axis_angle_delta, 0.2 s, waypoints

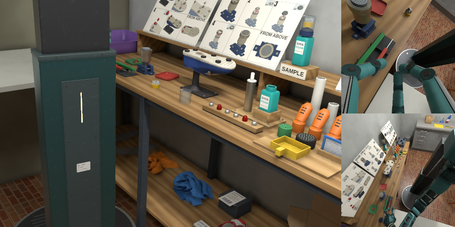R 390 -279 139, -65 -22 -73, -28 96 -4, 19, tips 0 -33 153, 9 5 153, -9 5 153. Base. Camera -1240 322 504, 79 -48 -38, -50 -87 6

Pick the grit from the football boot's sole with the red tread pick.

position: -1.7 -2.6 -3.1; rotation: -0.59 -0.34 -0.74 0.8; gripper: 1.9; thumb: 0.0 0.0 0.0; index: 0.0 0.0 0.0; middle: -0.2 0.1 0.0
